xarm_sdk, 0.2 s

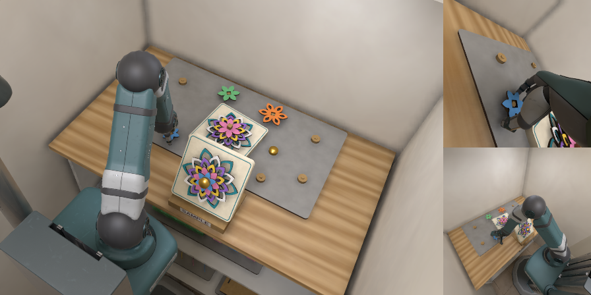R 510 202 28, 7 -9 -99, 85 52 1, 42, tips 15 8 124, 15 86 125, 6 44 74. Base. Camera -218 -365 1209, 53 26 -81, 52 -85 7
arm.set_servo_cartesian([510.4, 202.4, 27.9, 179.1, 6.3, 121.2])
arm.set_gripper_position(370)
arm.move_thumb(15.0, 8.0, 124.4)
arm.move_index(15.1, 85.7, 125.4)
arm.move_middle(6.5, 44.0, 74.2)
base.move(0.0, 0.0, 0.0)

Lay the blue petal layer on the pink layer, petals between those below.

arm.set_servo_cartesian([509.7, 202.8, 28.1, 179.4, 12.2, 129.0])
arm.set_gripper_position(368)
arm.move_thumb(15.4, 7.6, 124.4)
arm.move_index(15.1, 86.0, 125.3)
arm.move_middle(6.5, 43.5, 73.7)
